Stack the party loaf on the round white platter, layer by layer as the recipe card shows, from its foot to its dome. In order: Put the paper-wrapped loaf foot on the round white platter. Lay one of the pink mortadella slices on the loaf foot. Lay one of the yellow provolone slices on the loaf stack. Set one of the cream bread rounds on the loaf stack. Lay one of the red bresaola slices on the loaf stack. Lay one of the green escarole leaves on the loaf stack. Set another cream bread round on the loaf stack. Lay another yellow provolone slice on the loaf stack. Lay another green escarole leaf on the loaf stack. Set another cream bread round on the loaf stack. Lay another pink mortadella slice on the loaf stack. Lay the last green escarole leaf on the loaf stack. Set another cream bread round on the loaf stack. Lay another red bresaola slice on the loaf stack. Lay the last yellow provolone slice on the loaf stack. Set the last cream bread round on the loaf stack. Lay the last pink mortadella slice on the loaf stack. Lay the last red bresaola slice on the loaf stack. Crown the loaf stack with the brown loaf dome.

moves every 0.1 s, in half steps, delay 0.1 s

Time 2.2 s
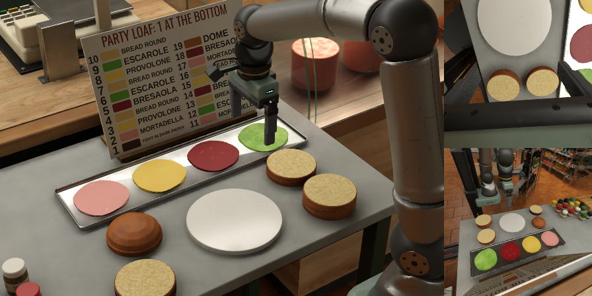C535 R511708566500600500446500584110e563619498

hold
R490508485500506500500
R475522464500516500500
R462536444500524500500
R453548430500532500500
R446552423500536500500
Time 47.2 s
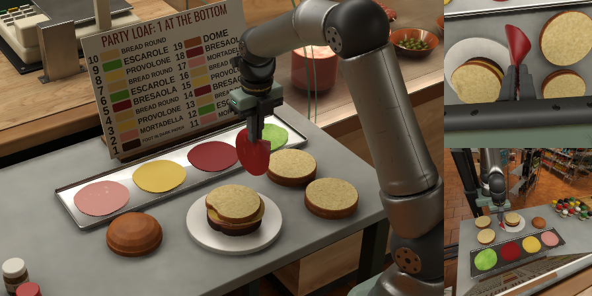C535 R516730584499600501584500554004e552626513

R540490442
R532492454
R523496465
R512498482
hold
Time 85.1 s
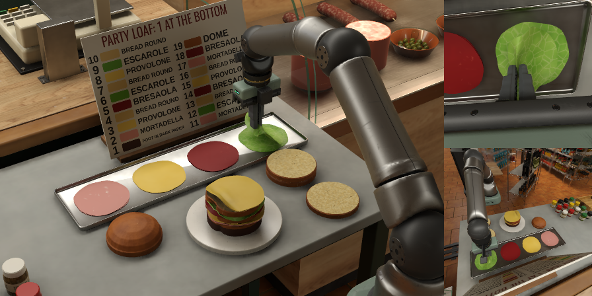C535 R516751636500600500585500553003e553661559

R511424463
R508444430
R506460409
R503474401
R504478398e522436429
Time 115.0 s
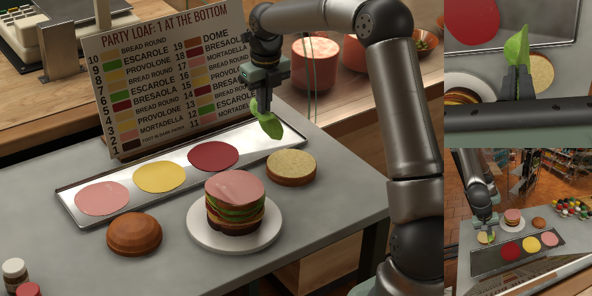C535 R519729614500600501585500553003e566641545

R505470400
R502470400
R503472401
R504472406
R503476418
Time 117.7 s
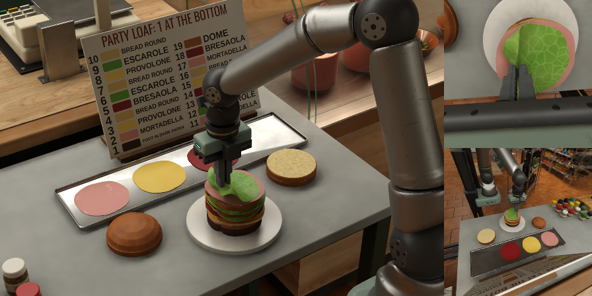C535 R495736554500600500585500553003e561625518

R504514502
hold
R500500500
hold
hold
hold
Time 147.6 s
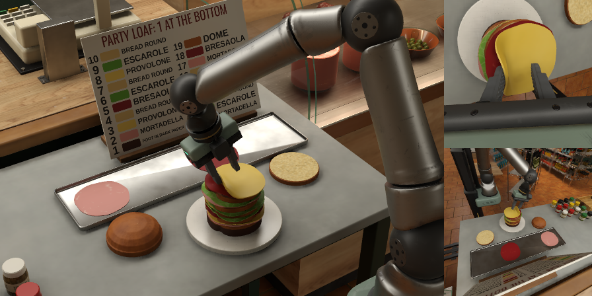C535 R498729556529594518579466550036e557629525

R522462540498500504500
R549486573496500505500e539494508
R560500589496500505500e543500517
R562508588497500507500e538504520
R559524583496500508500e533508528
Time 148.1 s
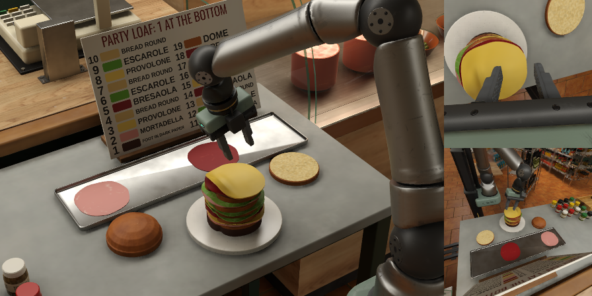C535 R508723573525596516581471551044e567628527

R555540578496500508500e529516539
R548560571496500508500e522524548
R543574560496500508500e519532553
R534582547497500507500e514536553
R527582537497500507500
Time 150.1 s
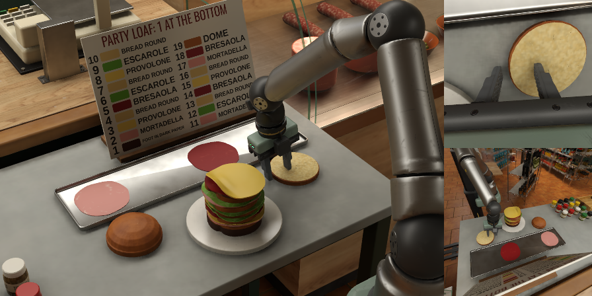C535 R528762599515598509583483553044e573645551

R509502506
R509502506500500500492
R509502506
R509502506500500500493
R509500506
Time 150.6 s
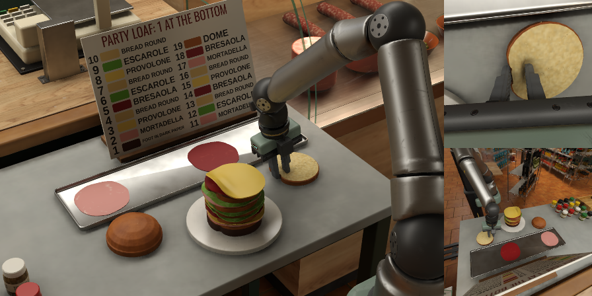C535 R530763601515598509583482553013e574645552

R508500504
hold
hold
hold
R500498500
R501496502
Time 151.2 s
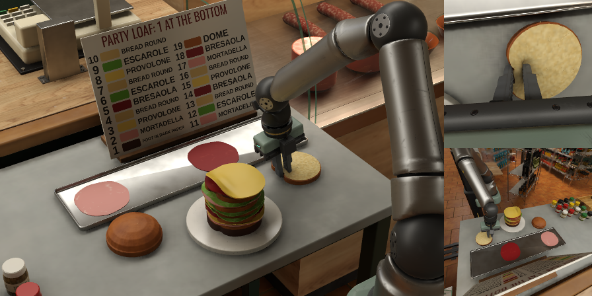C535 R531763601515598509583483553013e575645552

R501488502500500500497
R504478502500500500496
R508462504
R512450507e521480481
R514436510e525478476
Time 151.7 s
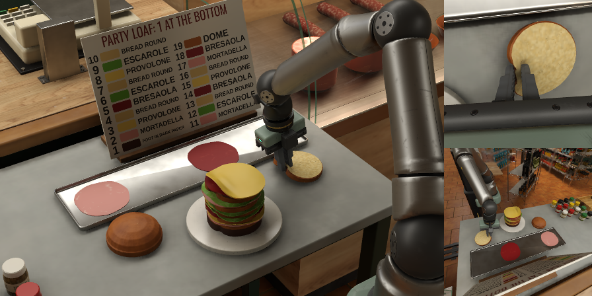C535 R533756602515598510583482553009e577642548

R518428512
R517418508
R513412501
R494416477e507466454
R476422454
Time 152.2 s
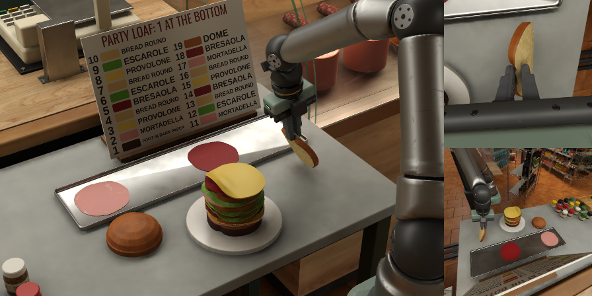C535 R536736604514598510583483553009e581635540

R465430437
R457436430
R456440428
R456440428500500500497e489476445
R460446433
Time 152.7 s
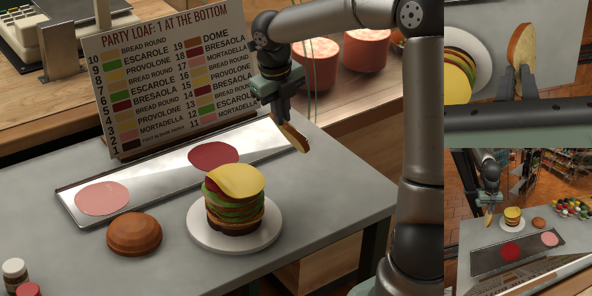C535 R526715585515598510583482553007e578623520

R465454441
R467462448
R473470456
R478480464497500499496
R483488471
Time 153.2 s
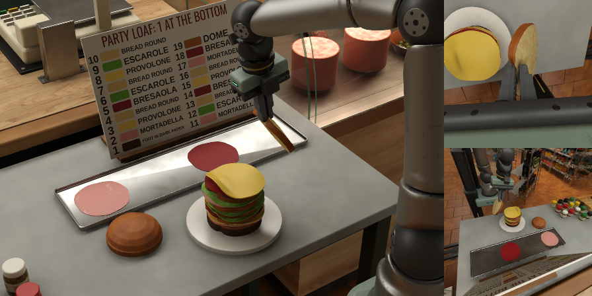C535 R517705571515598510583482553005e576620510

R490494485500500500500
R497500495
hold
R500500500500500500509
hold
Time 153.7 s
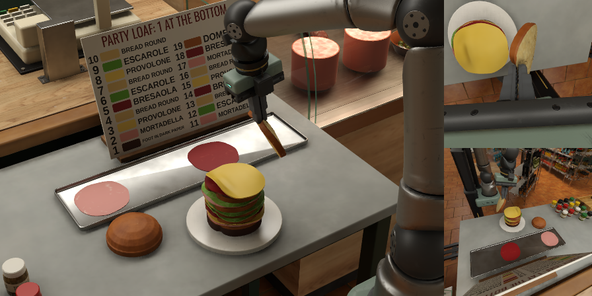C535 R515703567515598509583482553004e575620508

R500500500500500500509
hold
R493506497
R482514488
R470522481
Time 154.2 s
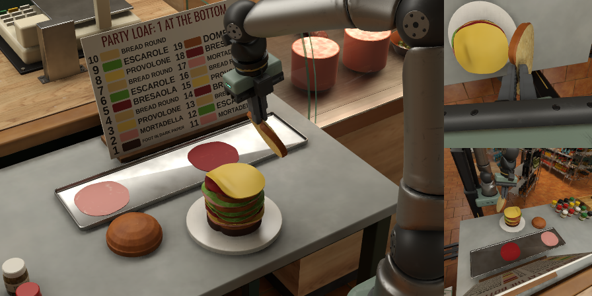C535 R514704567515598509583483553004e575620509

R460528476
R455532473e486512533
R457532471
R459534472
R459538475
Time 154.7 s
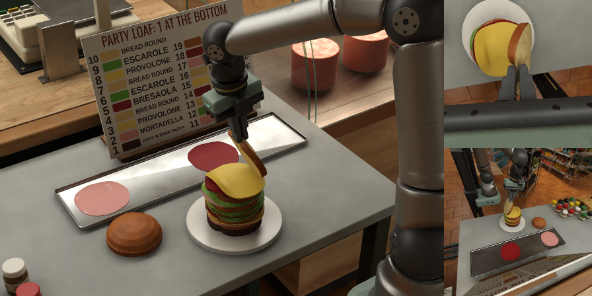C535 R504711560515598510583482553004e571623516

R464544479
R469548480
R473550482
R479548487e480518531
R488542493
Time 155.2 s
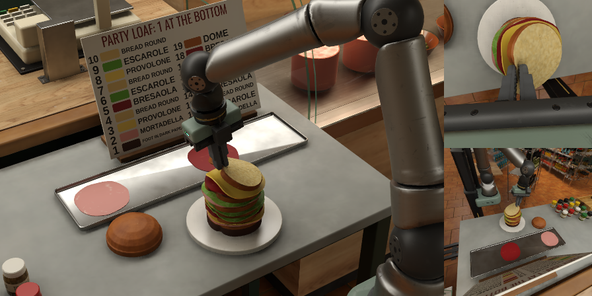C535 R494725554515598510583482553004e562628526

R495532496498500501540
R498520497500500500500
hold
R500500500
hold
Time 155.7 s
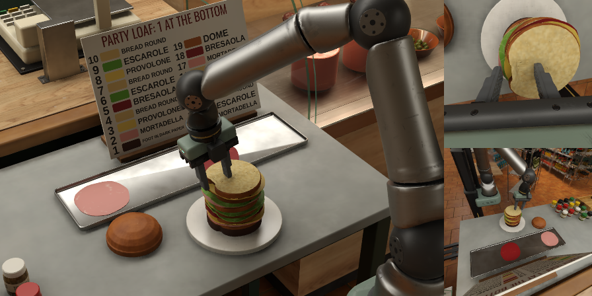C535 R492732553515598509583482553044e560630528

hold
R500496500
R496482498
R491464497
R485446496
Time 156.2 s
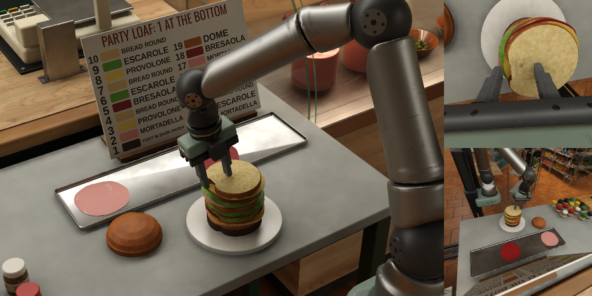C535 R492729553515598510583482553044e561629526

R476440504498500501497
R451468521498500504500e482520527
R428504539496500505497
R416532547496500505500
R417546544497500507497
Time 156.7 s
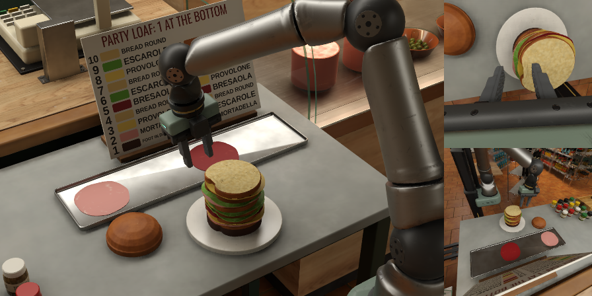C535 R481720557512599508584485553038e556633531

R418556543497500507500
R421558544497500507500e439572549
R421558544497500507500e440576543
R421558544497500507500e439578534
R420558542497500507500e435584525
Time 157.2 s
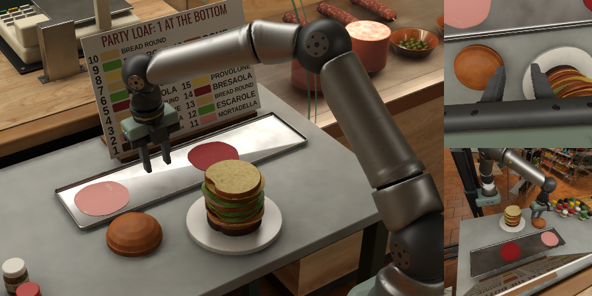C535 R456736571507600504584492553035e535656546

R423558543497500507500
R426556540497500507500
R431550537497500507500
R445540530499500506500
R463528520501500504500
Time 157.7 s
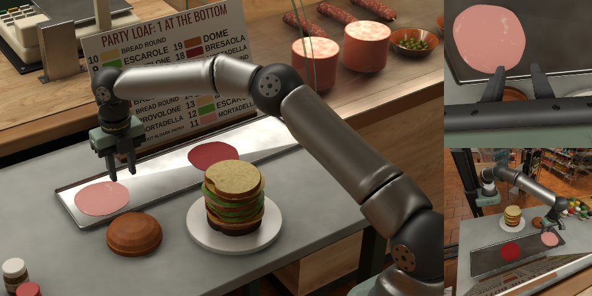C535 R436750581502600500585498553035e517681547

R481514511
hold
hold
hold
R498520501
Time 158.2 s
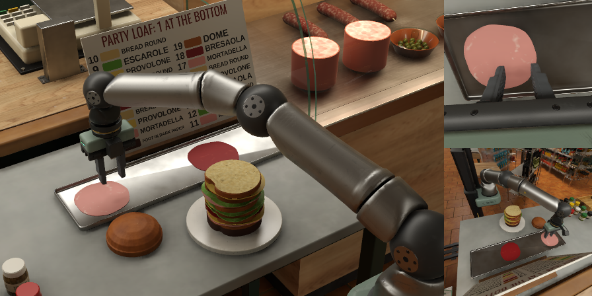C535 R433753583500600500585500553035e515684546

R499538503
R500544500
R500538500
R501530502
R500524500
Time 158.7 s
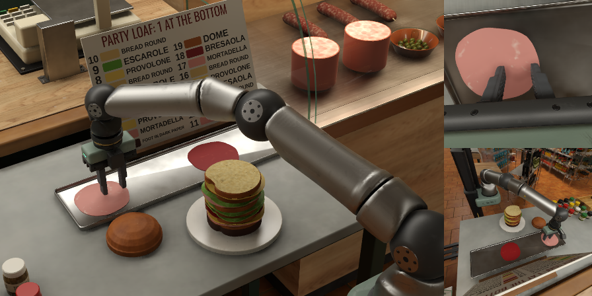C535 R433762583500600500585500553035e514688547

R500514500
hold
R500512500499500498497
hold
R500512500500500500500
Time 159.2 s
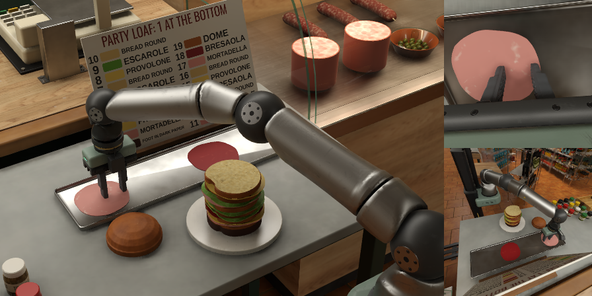C535 R433763583500600500585500553033e514689547

hold
R500512500500500500493
hold
hold
hold
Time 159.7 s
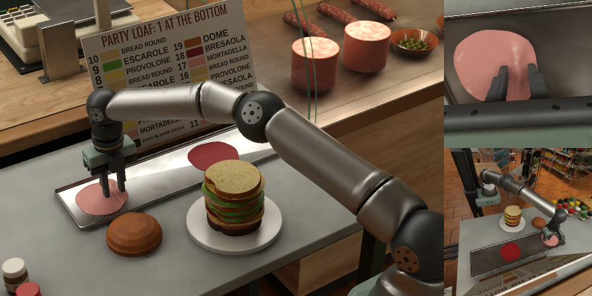C535 R433763584500600500585500553027e514688547

R500510500
R500506500
R500504500
hold
R500504500500500500490
R500504500500500500490
R500504500500500500494
hold
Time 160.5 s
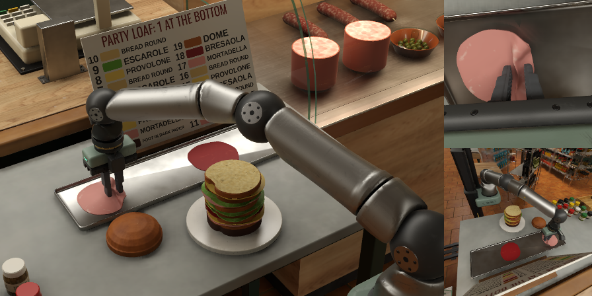C535 R433763584500600500585500553017e514688547

R500504500500500500493
hold
R500502500
R499498498
hold
R500496500
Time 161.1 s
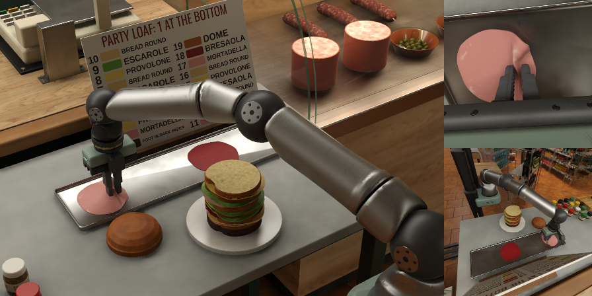C535 R433763583500600500585500553010e514688547

R500496500500500500495
R500496500500500500495
hold
hold
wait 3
R499484498
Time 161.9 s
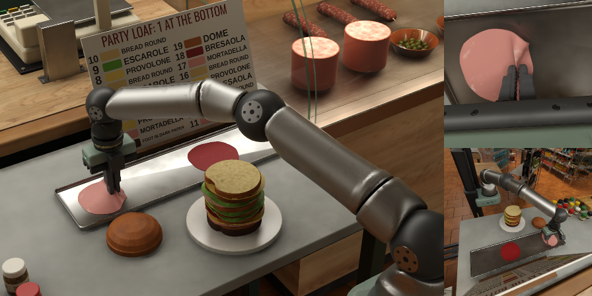C535 R433762584500600500585500553004e514688547

R498466497
R491446494e494490492
R486430490e488490486
R489414488
R501404487
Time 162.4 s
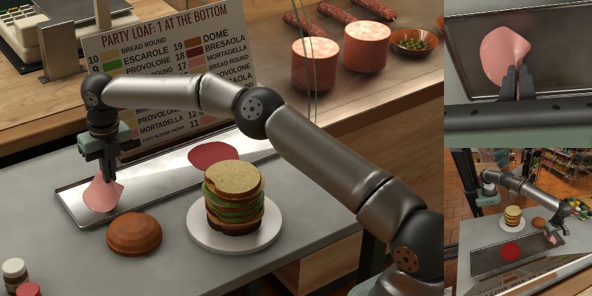C535 R430749582500600500585500553004e513683544

R532414490
R564428491
R585440493
R590448490e593412517
R593452491
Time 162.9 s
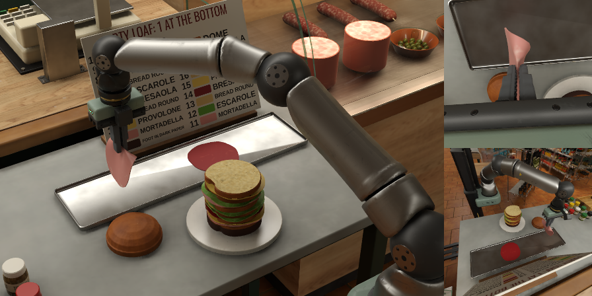C535 R445728579500600501585500553004e532659546

R594450492
R591450492
R592452493
R592452493e581444477
R594452492e577450472
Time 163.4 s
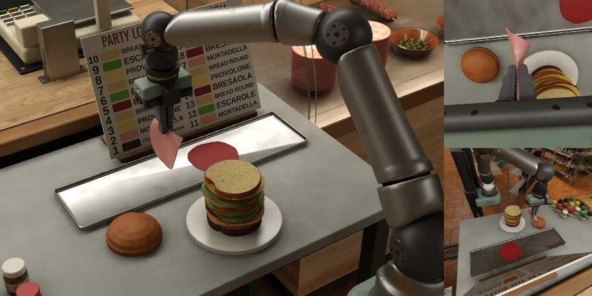C535 R468715577499600501585500553004e551643543

R594456492
R595460491
R599472493
R602484494
R601498492e556466443
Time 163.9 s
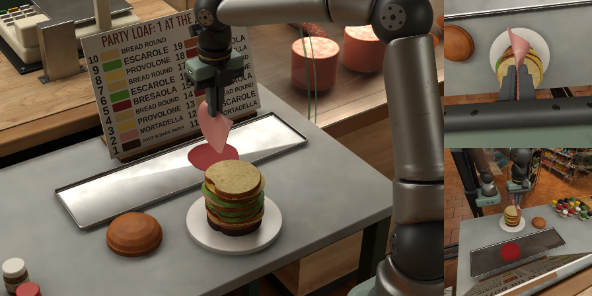C535 R497704575499600501585500553004e575626526

R594512492
R580520494
R565522492
R550520495
R535516498499500498500
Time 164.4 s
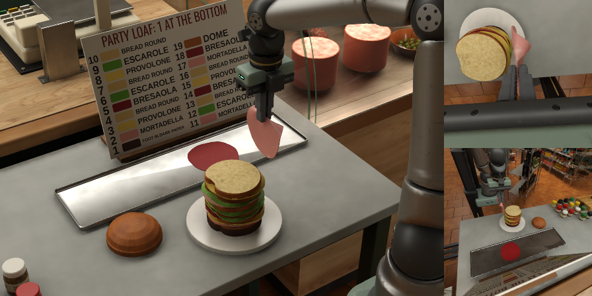C535 R518707573499600501585500553004e582621514

R519510499
hold
hold
hold
hold
